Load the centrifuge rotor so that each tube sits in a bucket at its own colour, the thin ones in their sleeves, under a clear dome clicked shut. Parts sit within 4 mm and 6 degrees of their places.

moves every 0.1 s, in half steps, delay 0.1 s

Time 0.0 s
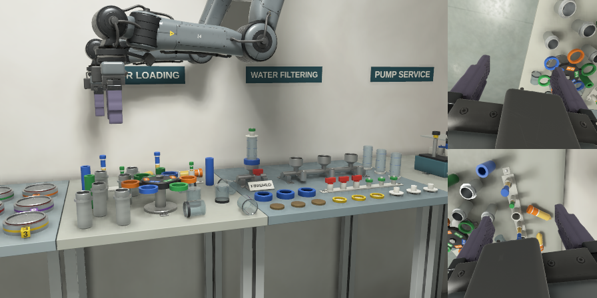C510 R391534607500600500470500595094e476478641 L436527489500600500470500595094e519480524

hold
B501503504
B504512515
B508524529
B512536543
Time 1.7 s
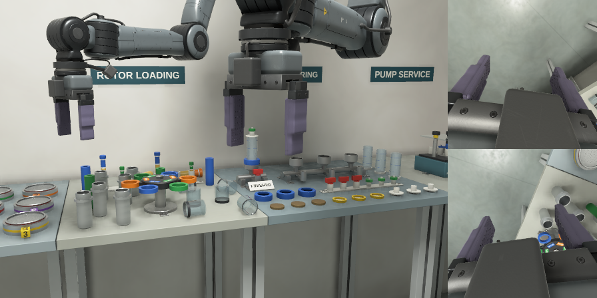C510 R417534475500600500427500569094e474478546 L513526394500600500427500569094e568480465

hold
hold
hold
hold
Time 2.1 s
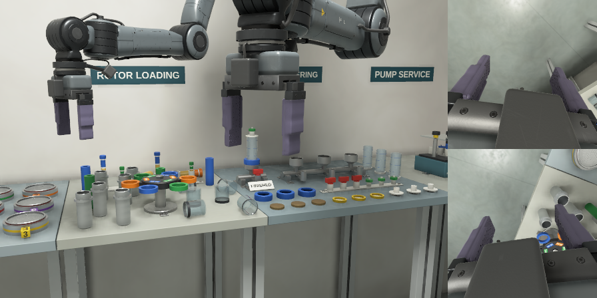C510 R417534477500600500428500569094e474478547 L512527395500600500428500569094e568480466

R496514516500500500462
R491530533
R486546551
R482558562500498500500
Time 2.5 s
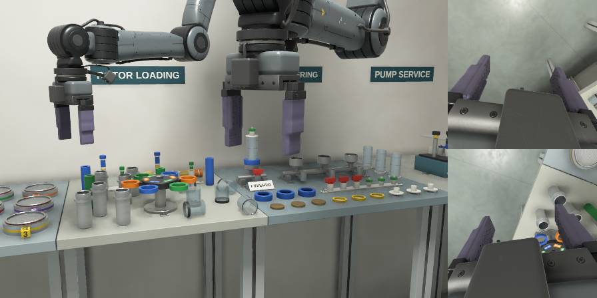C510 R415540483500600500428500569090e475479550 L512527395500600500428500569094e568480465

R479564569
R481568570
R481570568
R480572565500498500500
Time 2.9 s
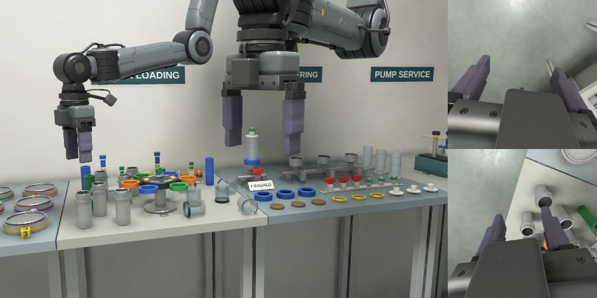C510 R410555498500600500427500568056e477481557 L513527395500600500428500569094e568480465

R482574555
R487572544
R492558525
R496540509
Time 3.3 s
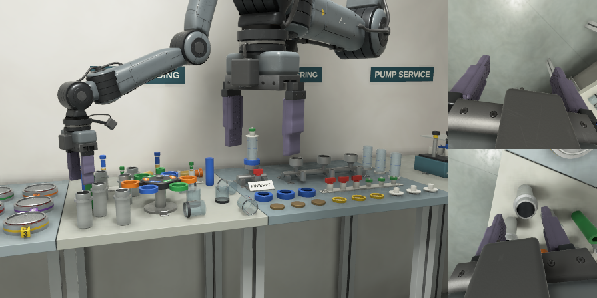C510 R407571508500600500426500568056e474481559 L512527395500600500428500569094e568480465

R499520502
hold
hold
hold
R500518500
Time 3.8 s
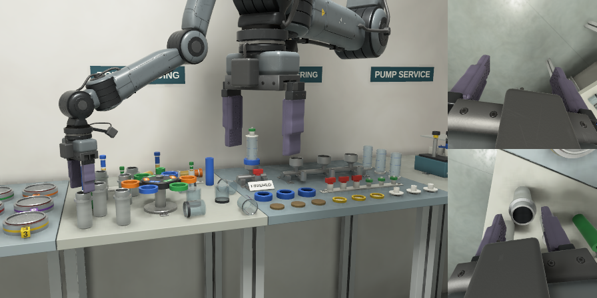C510 R407573509500600500426500568056e473480558 L512527395500600500428500569094e568480465

R502532501500500500476
R502524501
R500512500
hold
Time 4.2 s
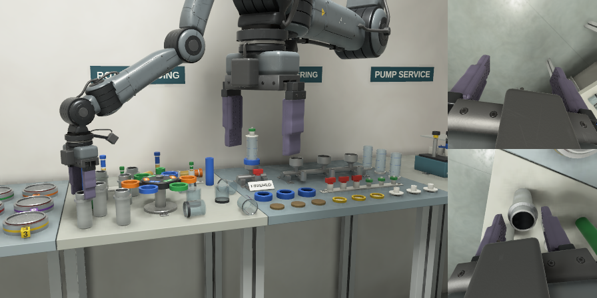C510 R408578509500600500426500568056e470479556 L512527395500600500428500569094e568480465

R500502500
hold
hold
R500500500500500500493
R500500500500500500504
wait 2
R502478501500498500500
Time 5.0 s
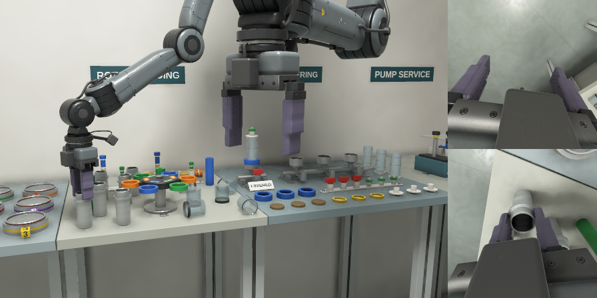C510 R407578509500600500426500568037e470479556 L512527395500600500428500569094e568480465

R502452501500496500500
R506428502500490500500
R513412505500486500500
R529408514500484500500
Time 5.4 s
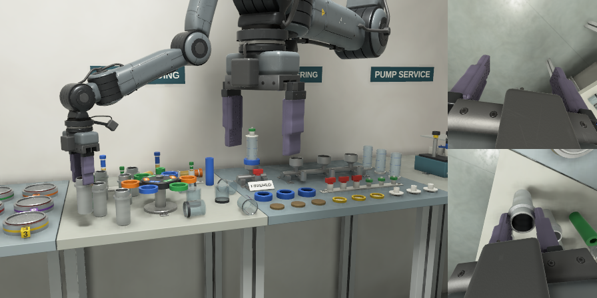C510 R409563509500600500422500562037e478482562 L512527395500600500428500569094e568480465

R544414520500484500500
R561434526501484498500
R572454529501486498500
R564476528500488500500
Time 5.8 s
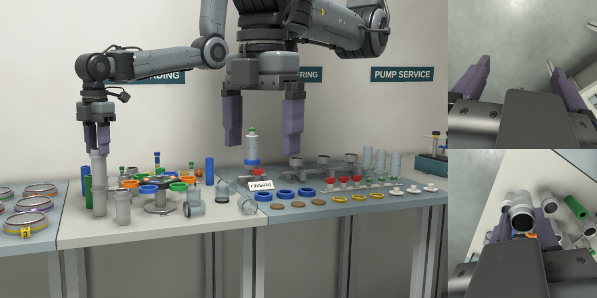C510 R422548514500600500415500553037e492484570 L512527394500600500428500569094e568480465

R552494521500490500500
R548500519501492498500
R558502523501490498500
R572508531500488500500
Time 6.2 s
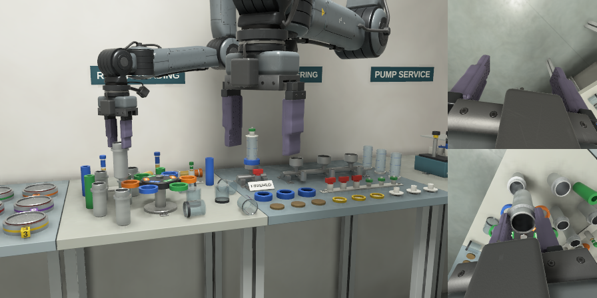C510 R434547519500600500411500546037e502484577 L512527394500600500428500569094e568480465

R577514533500486500500
R559522526500490500500
R532526513500494500500
R511516504
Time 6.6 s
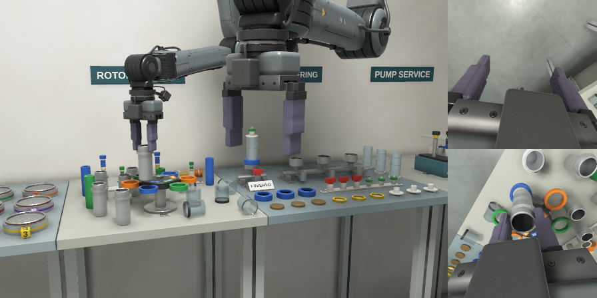C510 R447552525500600500408500539037e510482587 L513527395500600500428500569094e568480465

hold
hold
R498500499
R498502499
R500512500
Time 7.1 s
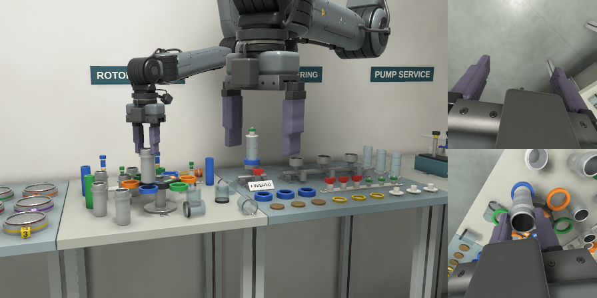C510 R447553525500600500408500539037e509482588 L512527395500600500428500569094e568480465

R499524502
R499532502
R498540499
R500554500
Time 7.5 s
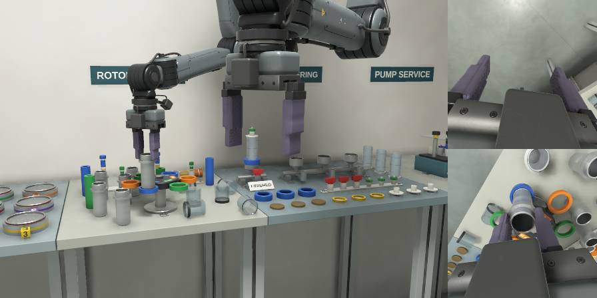C510 R447559525500600500408500539037e507482588 L512527395500600500428500569094e568480465

R500564500
R500558500
R500546500500500500513
R500526500
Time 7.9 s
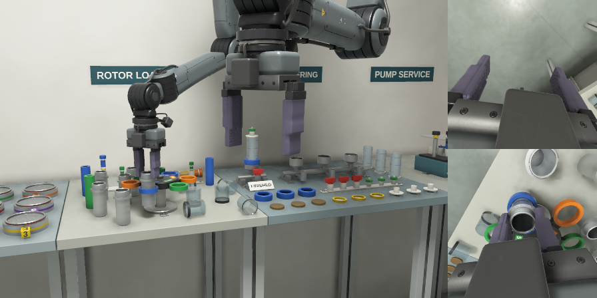C510 R447572525500600500408500539037e502483587 L512527395500600500428500569094e568480465

R500510500
hold
R500500500
hold
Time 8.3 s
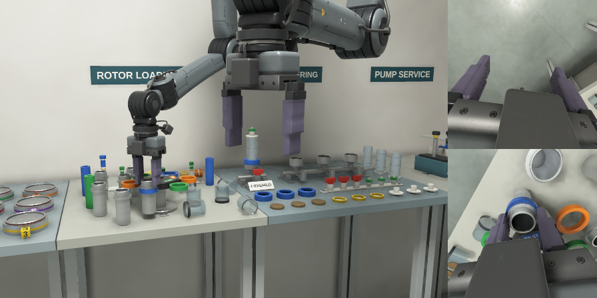C510 R447574525500600500408500539050e501483587 L512527395500600500428500569094e568480465

hold
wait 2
R500480500
R496462500500500500506
R476460506500508500500
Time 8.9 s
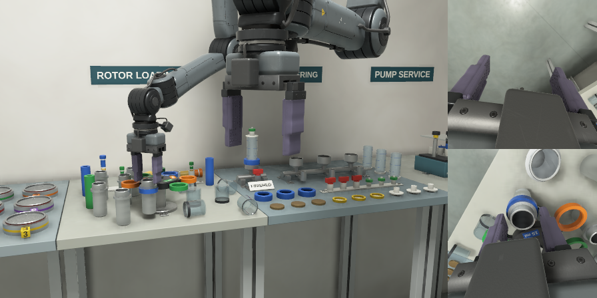C510 R446570525500600500408500539050e503483587 L512527395500600500428500569094e568480465

R449464508500516500500
R425478511500520500500
R410492514500522500500
R405500516500524500500
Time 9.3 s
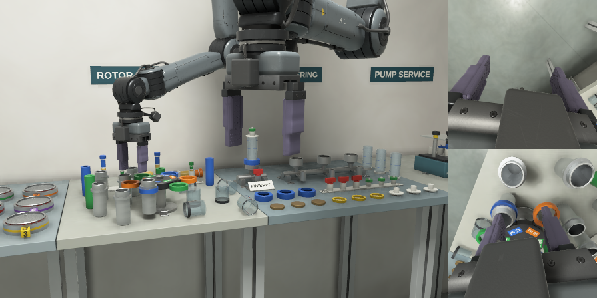C510 R431565528500600500414500552056e500484580 L512527395500600500428500569094e568480465

R405502516500524500500
R414514515502522501500
R428526512502518501500
R458534509499512502500
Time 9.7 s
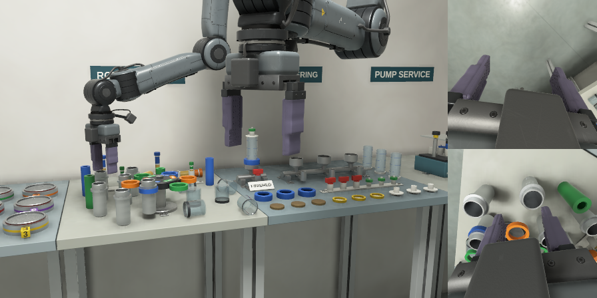C510 R413568531501600500424500565056e486484573 L512527395500600500428500569094e568480465

R486534503499506502500
R502522501
R500506500
hold
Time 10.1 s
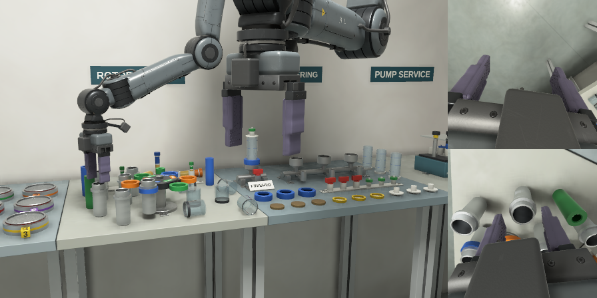C510 R411573531500600500426500567056e484484572 L512527394500600500428500569094e568480465

hold
R502518501500502500500
R502534501500502500476
R502526501
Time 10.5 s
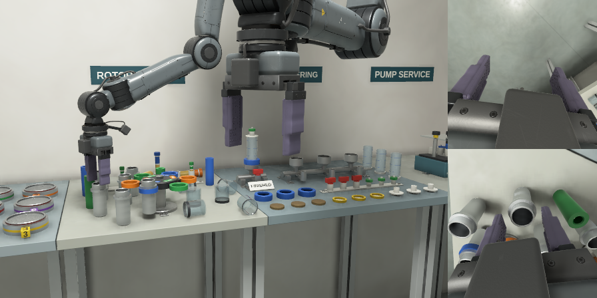C510 R411577532500600500427500568056e482483571 L512527395500600500428500569094e568480465

R500512500
R498504499
hold
hold
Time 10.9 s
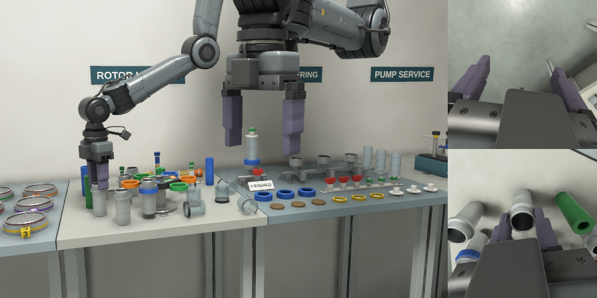C510 R411578532500600500427500568037e481483571 L512527395500600500428500569094e568480465

hold
R500500500500500500493
R500500500500500500504
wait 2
R500482500500502500500
R500460500500504500500
R502436501500510500500
R506418502500516500500
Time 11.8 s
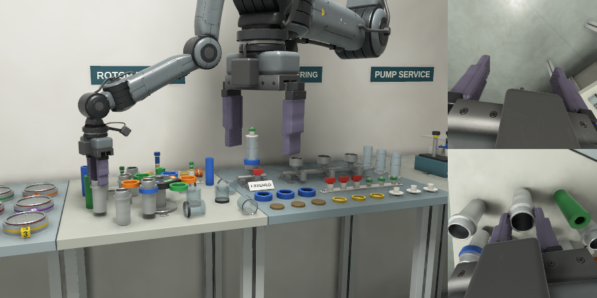C510 R411572532500600500428500570037e486484572 L512527395500600500428500569094e568480465

R513410505500520500500
R522412509501522498500
R533430513501520498500
R543452517500516500500
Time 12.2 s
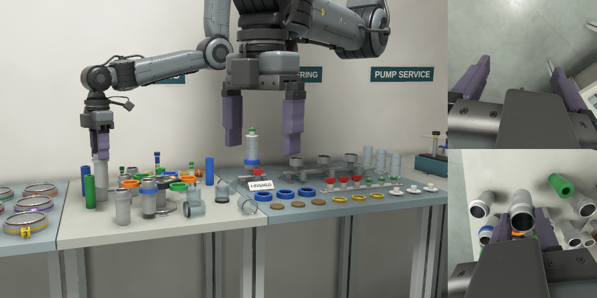C510 R415553533500600500440500580037e496484573 L512527395500600500428500569094e568480465

R543474517500512500500
R537492515500510500500
R542504515500510500500
R551510518501512498500
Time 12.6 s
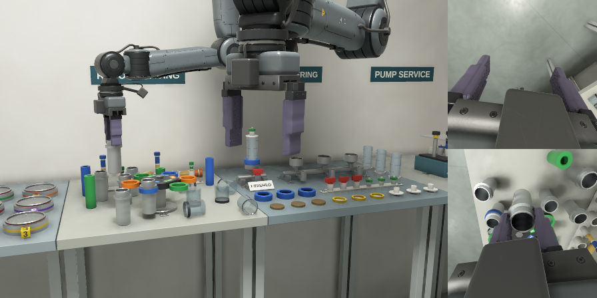C510 R424548537500600500448500585037e506484577 L512527394500600500428500569094e568480465

R541518516501512498500
R522522509500508500500
R507516503
hold
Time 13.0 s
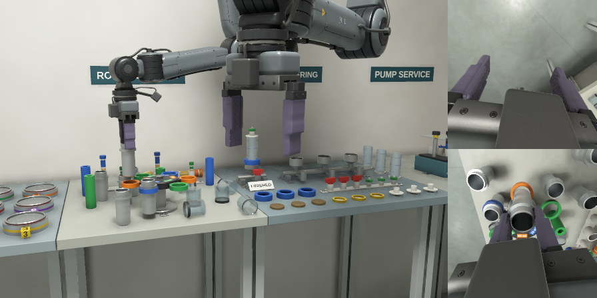C510 R431552540500600500454500589037e511483580 L512527395500600500428500569094e568480465

R500500500
hold
hold
R500510500
R502524501499500502500
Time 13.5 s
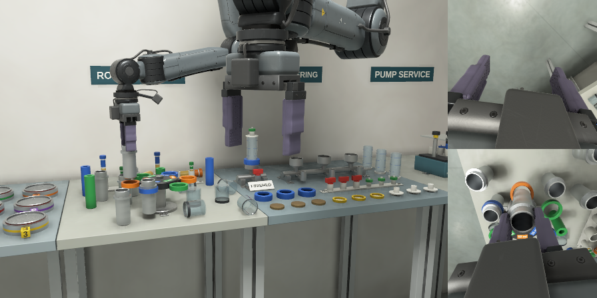C510 R431553540500600500454500589037e510483580 L512527395500600500428500569094e568480465

R503534499
R502540501
R498552499
R500564500
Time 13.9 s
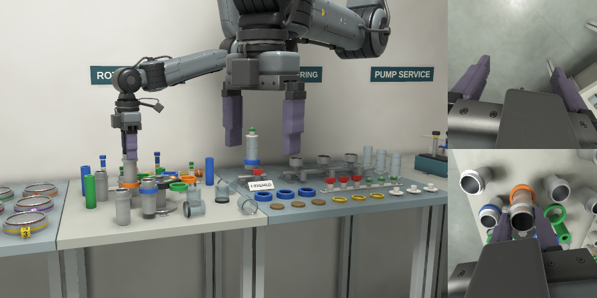C510 R432561540499600500454500589037e509483580 L512527395500600500428500569094e568480465

R500560500
R500546500500500500514
R500526500
R500510500
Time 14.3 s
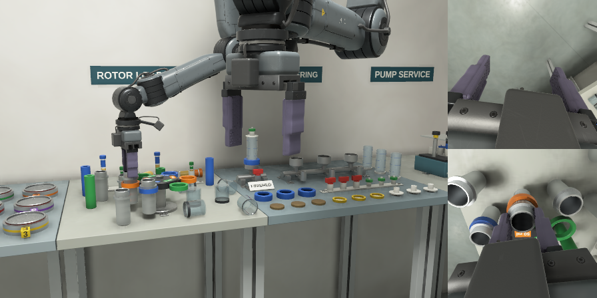C510 R432573540500600500454500589037e505483579 L512527395500600500428500569094e568480465

hold
hold
hold
hold
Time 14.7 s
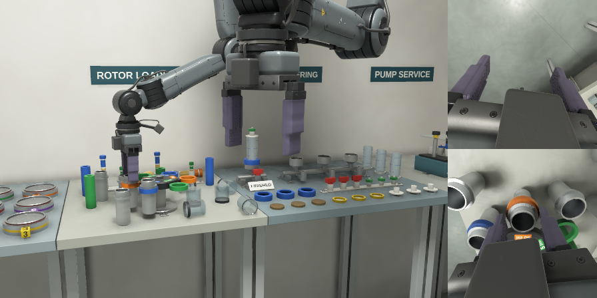C510 R432574539500600500454500589051e505483579 L512527395500600500428500569094e568480465

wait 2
R500478500
R496458505500496500505
R476458523500486500500
R455468542500478500500
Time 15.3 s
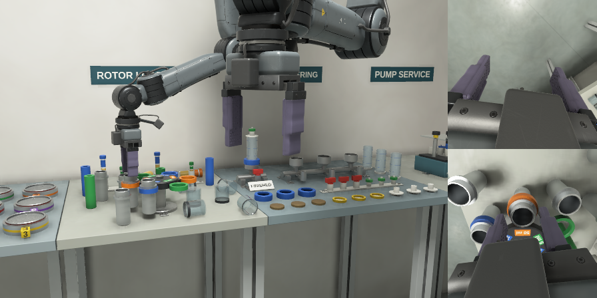C510 R431568540500600500451500587051e506483580 L513527394500600500428500569094e568480465

R434480558500470500500
R426494567501466498500
R422500570500466500500
R422502570500468500500
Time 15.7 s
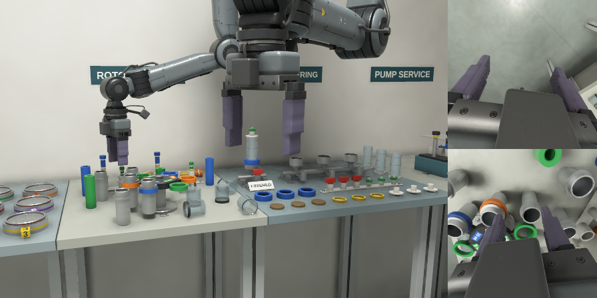C510 R416565554500600500432500574056e497484579 L512527395500600500428500569094e568480465

R428512566500468500500
R439524555500470500500
R464534535502480501500
R486536514502490501500
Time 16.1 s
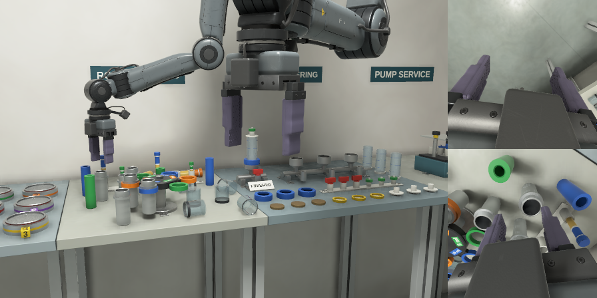C510 R402569567500600500417500556056e482483583 L512527395500600500428500569094e568480465

R499524502
hold
hold
hold
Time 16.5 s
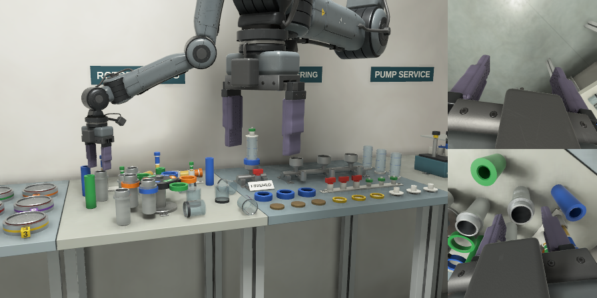C510 R401573568500600500416500554056e481482583 L512527395500600500428500569094e568480465

R503520499
R504536500500500500476
R504526500
R500512500
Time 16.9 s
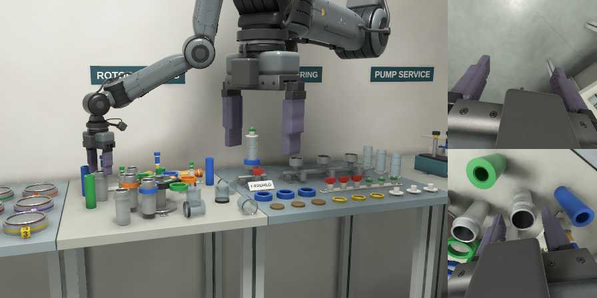C510 R402578568500600500416500554056e479482584 L512527395500600500428500569094e568480465

hold
hold
hold
hold
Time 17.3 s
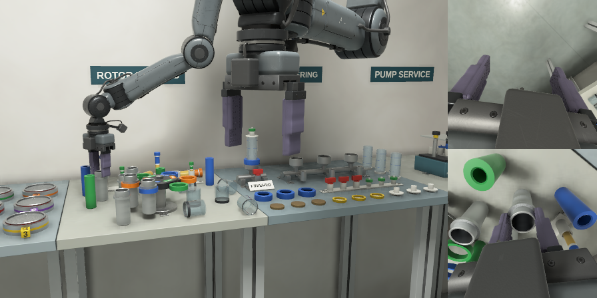C510 R401578568500600500416500554037e479482584 L512527395500600500428500569094e568480465

hold
R500500500498500499493
R500500500498500499504
R501500498500500500500
hold
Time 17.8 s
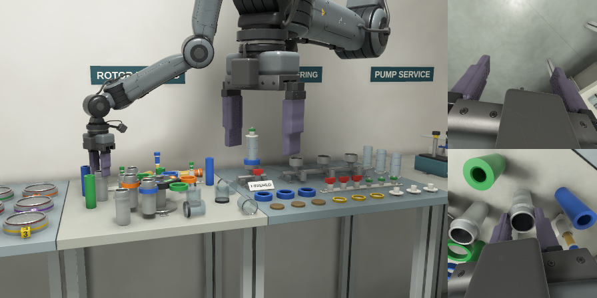C510 R401578568500600500416500554037e479482584 L512527395500600500428500569094e568480465

R500496500
R499480502500498500500
R499458502500494500500
R503434499500486500500
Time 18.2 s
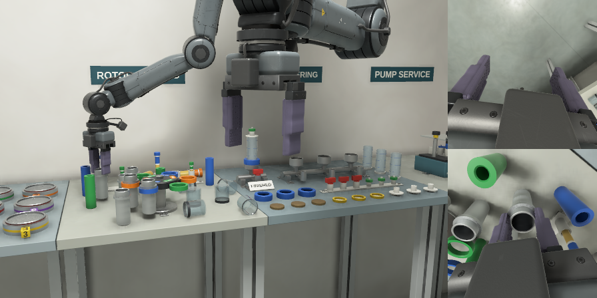C510 R401574568500600500415500552037e481482584 L512527395500600500428500569094e568480465

R508418497500480500500
R519412495500476500500
R533414492500474500500
R551428490501474498500
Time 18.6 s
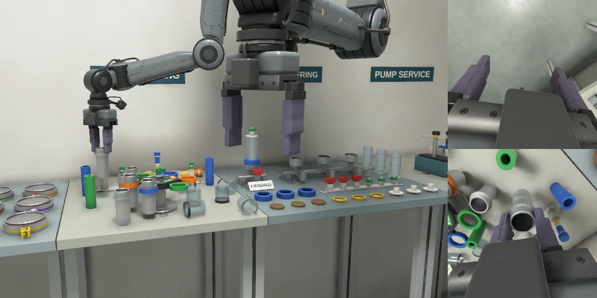C510 R406555567499600500407499536037e490484579 L512527395500600500428500569094e568480465

R564448487501478498500
R559470487501482498500
R550490488500486500500
R548498489500486500500
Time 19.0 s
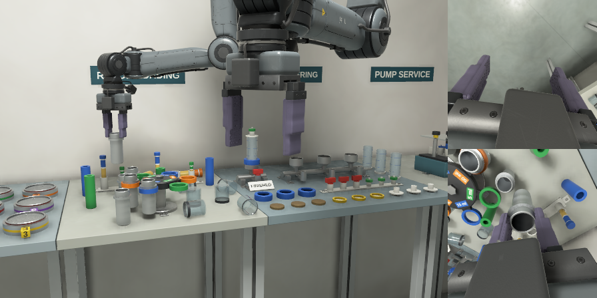C510 R418547564500600500403499522037e502484572 L512527394500600500428500569094e568480465

R555502487498486499500
R564508485498482499500
R571514485500480500500
R551522490500484500500
